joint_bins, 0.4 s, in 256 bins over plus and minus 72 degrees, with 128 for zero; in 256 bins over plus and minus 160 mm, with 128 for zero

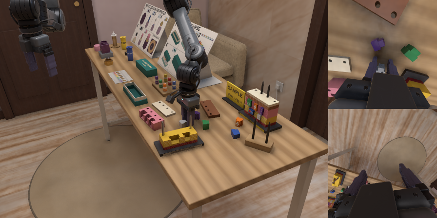R joints 12 -7 -42 100 8 -114 35, 390 42 1110, 0 0 -100, 0 -100 0, 94. L joints -39 0 39 93 -42 -54 153, 74 441 837, 0 0 -100, 52 86 0, 30. Torso joints 678. Base. Camera 937 906 1481, -71 -48 -51, -53 84 -5

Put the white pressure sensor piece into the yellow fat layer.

128 128 128 128 128 128 128 255 129 128 128 127 129 128 127 23 127 128 128 128
